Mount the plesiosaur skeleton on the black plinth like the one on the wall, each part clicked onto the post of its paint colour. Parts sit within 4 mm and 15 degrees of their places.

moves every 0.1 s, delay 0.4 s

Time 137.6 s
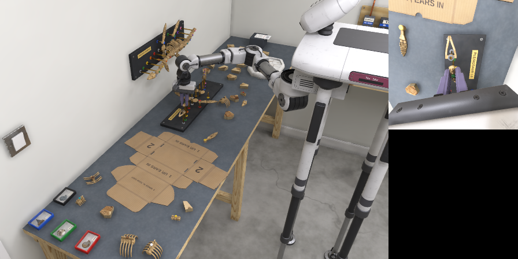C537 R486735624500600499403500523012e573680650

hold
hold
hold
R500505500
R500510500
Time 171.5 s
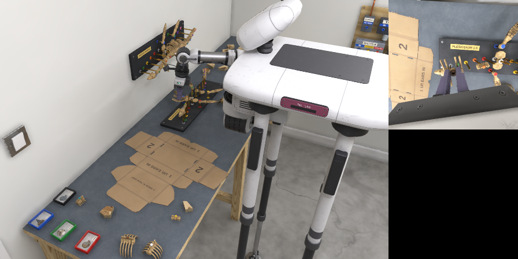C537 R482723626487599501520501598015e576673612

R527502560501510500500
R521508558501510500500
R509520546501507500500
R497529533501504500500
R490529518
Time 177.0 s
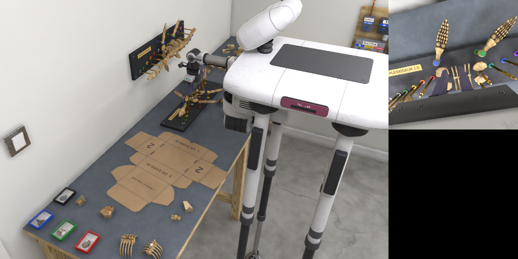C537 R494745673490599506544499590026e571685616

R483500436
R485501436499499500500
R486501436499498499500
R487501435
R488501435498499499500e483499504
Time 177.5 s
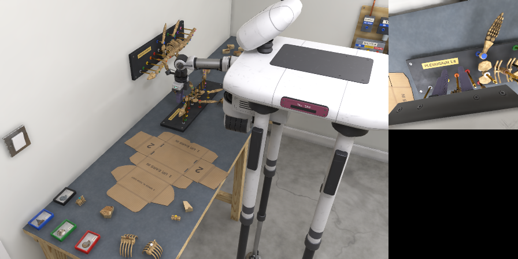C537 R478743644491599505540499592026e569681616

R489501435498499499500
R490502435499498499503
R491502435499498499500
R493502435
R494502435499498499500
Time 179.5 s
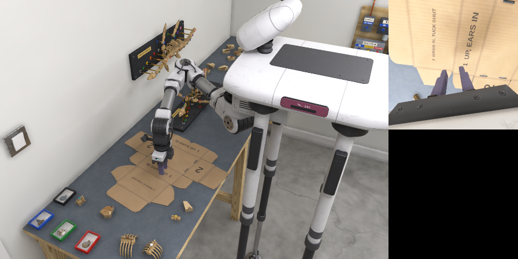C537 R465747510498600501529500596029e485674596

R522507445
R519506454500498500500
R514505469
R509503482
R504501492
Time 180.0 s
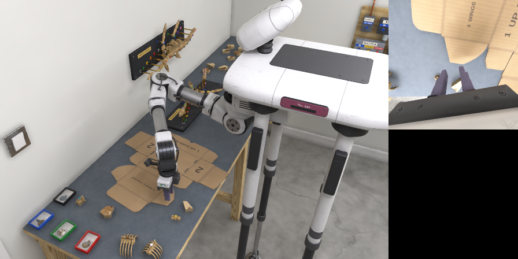C537 R473751478500600500525500597029e462675565

hold
hold
R499506501
R499513501
R499518501499501499500
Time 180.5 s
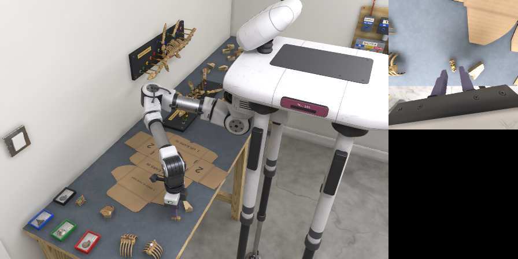C537 R480753463500600500524500597029e456677548

R499519501
R499517501
R500514500
R500509500
R500506500
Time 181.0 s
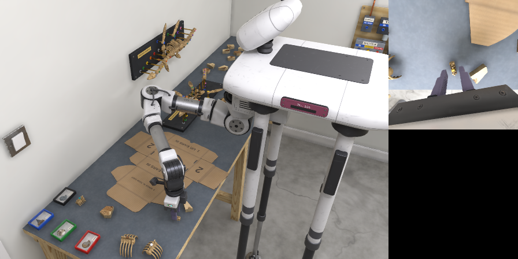C537 R479758463501600499525500597029e456679548

hold
hold
R500501500500500500472
hold
hold
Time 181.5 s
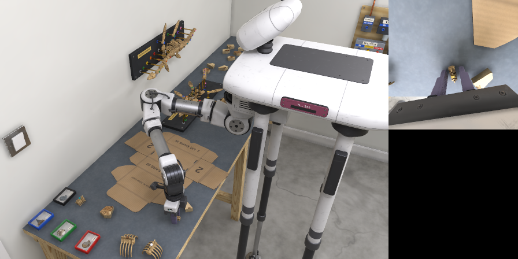C537 R479763463501600499525501597029e455683548

hold
R500501500500500500500
hold
R500499499
R500491499
R500482500
R500476501
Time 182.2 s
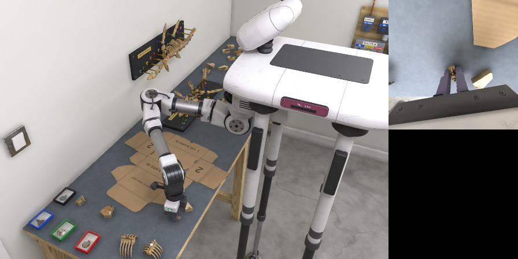C537 R479763463500600500525500597013e455683548

R500477500
R500485500
hold
hold
hold
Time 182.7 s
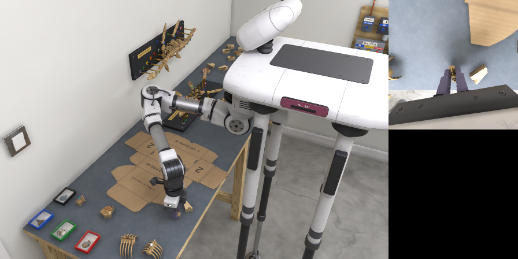C537 R479756463500600499525501597013e456679548

R499495504500501500500
R497489511500502500500e504497514
R492485527500506500500e510493532
R488486544500510500500e518491550
R487486558500514500500e528490565
R488488564500515500500e537491570
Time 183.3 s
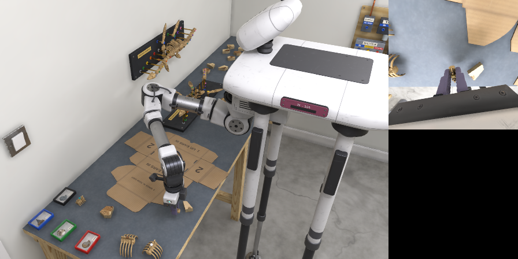C537 R479752464500600500525500597013e457677549

R490488566501515500500e544493569
R491489565501515500500
R493490566501516500500
R494490566500516500500
R495489567500516500500
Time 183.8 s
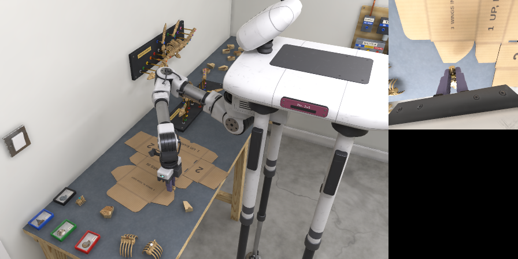C537 R474745490500600499545501589013e468673576

R496490567501516499500e571502542
R498490567501516499500e572505534
R499490566501515500500
R500490567501515500500
R501491567501516500500
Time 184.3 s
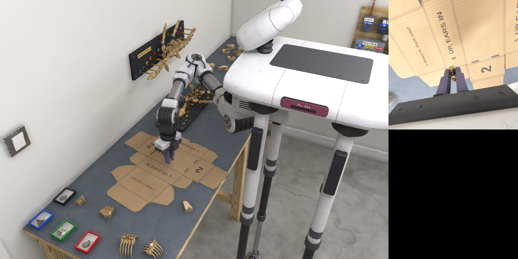C537 R471740524500600499568501574013e500671606

R503491567500516500500
R504491566500516500500
R506491567501516500500e549504498
R506491566501516500500e542503496
R508492566501515500500e538503495
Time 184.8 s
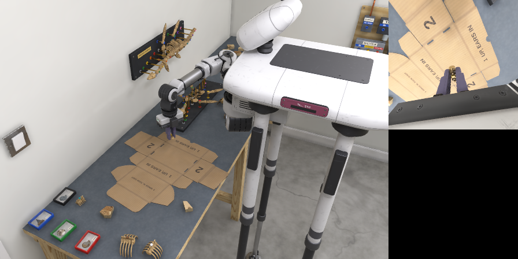C537 R472735558500600499585501552013e537673618

R509492566501515500500e532501494
R511493566501516500500e527502494
R513494566501516500500
R515496566501515500500
R516499564501515500500
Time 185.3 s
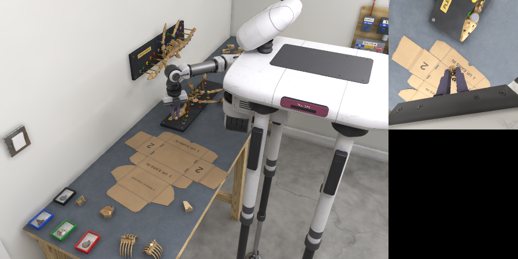C537 R476730592500600499596501527013e562674616

R514506554500513500500
R512513541500510500500
R507518523
R503518509501502500500
R501512502
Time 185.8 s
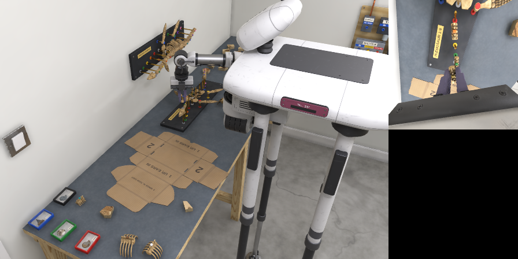C537 R485728625499600500600501500013e573675613

R500505500
hold
hold
R500501500500499500500
R500504500500498500500
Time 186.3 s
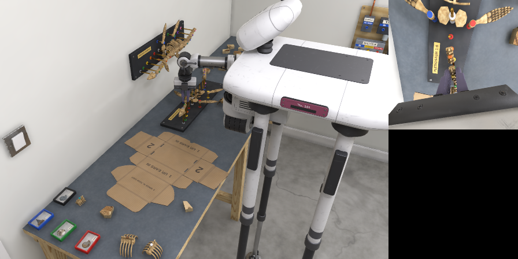C537 R487735634499600500600501493013e575679613

R501507500
R500507500
R500504500
hold
hold
R500506500
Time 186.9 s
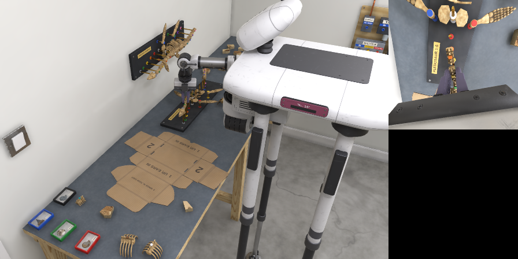C537 R487736634499600500600501495013e576680613

R500511500
R500514500
R500519500
R500520500
R500519500
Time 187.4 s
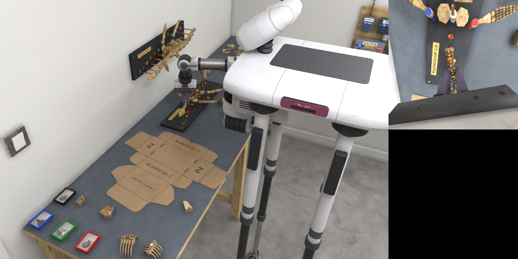C537 R488739634499600500600501495013e576681613

R500512500
R500505500
R500502500
R500500500
R500499500
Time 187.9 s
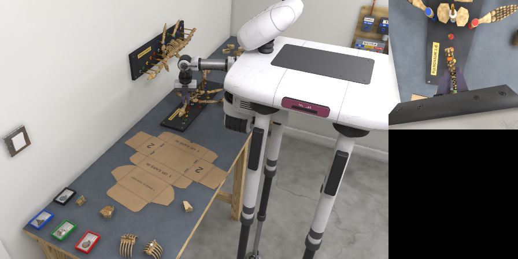C537 R488739634499600500600501495013e576681614

hold
hold
hold
hold
R500499500500500499510
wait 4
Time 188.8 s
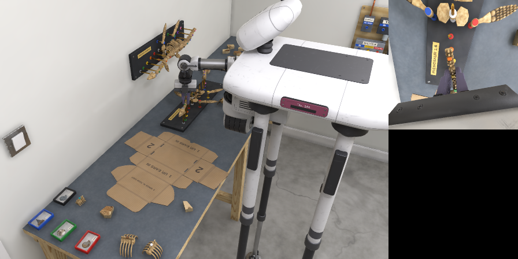C537 R488739634499600500600501495013e576681613

hold
R500496500e501501500
R500488499e499498500
R498480494500498500500
R496474484500494500500
R493476468500488500500
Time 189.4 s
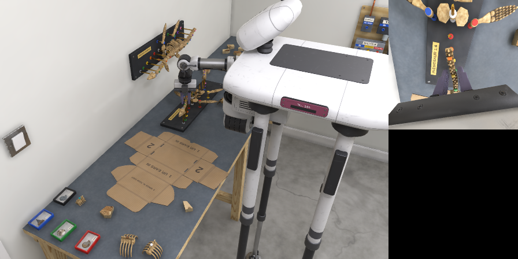C537 R488738634500600500600500495023e575680613

R489483452500482500500
R487492441500477500500
R487498436500476500500
R488502435499476500500
R488503435499476500500
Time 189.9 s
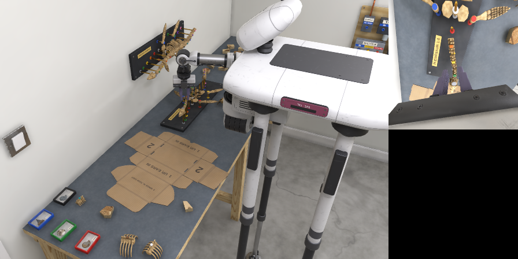C537 R486729627500600500600500503023e575676613

R489504435499475500500e470504508
R490505435499475500500
R490506435499476500500
R490506435500476500500
R490506435500476500500
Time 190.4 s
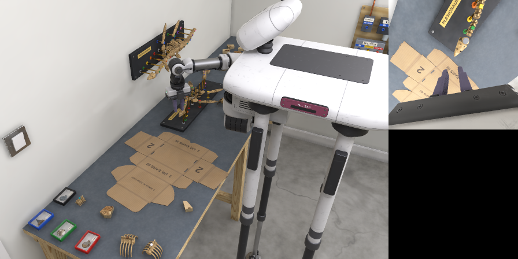C537 R479727596500600500590500543023e567674615

R491506435499476500500
R492506435499476500507
R492507435499476500500e430499486
R492507435499476500500e427500479
R492507435499476500500e427501472
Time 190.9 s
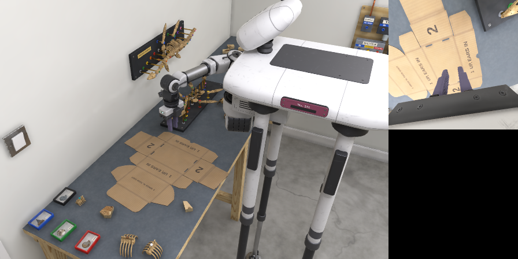C537 R473730562500600501564500577023e544673618

R493507435499475500500
R493507435500475500500
R494507435500476500500
R494507434499476500500
R494507434499476500500
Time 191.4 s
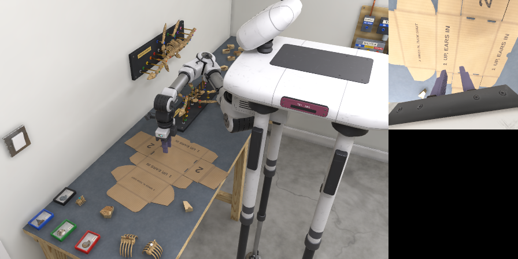C537 R468734529500600500526500597030e507671610

R494507435499476501500
R495507435499476501500e460510438
R496507435499476500500
R496507435500476500500
R496507435500476500500
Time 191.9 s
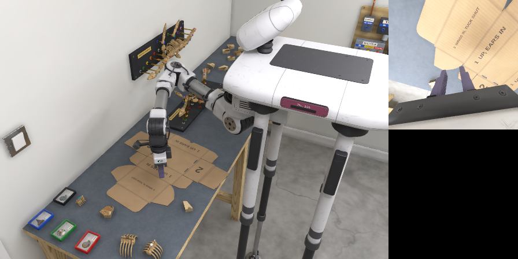C537 R464737495501600500482500598030e475672584

R497507434499476500500
R498507434499476500500
R498507436499476501500
R498507439499477501500
R499506450499481500500
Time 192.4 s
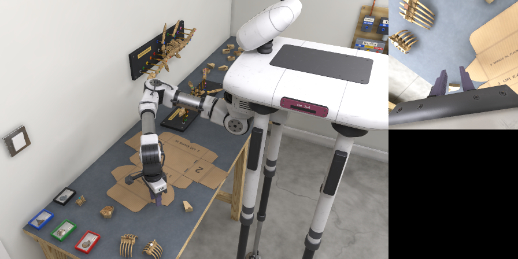C537 R462741462501600501443500582030e457676551

R499504465499487500500
R499502481499493500500
R499500493
hold
R499500500
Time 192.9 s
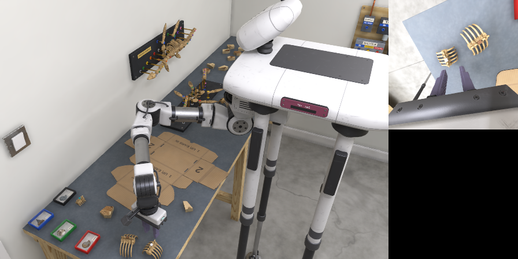C537 R461744431501600500415501553030e454680520

hold
R499503501
R499508502
R499513502
R500517501
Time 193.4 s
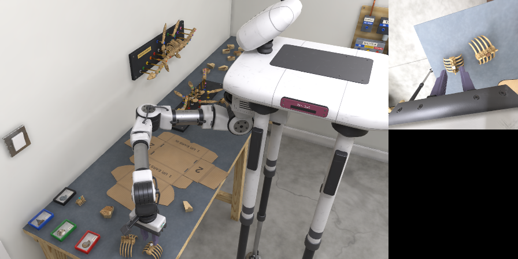C537 R460745426501600499412501548030e455681516

R500517500
R500514500
R500510500
R500507500
hold
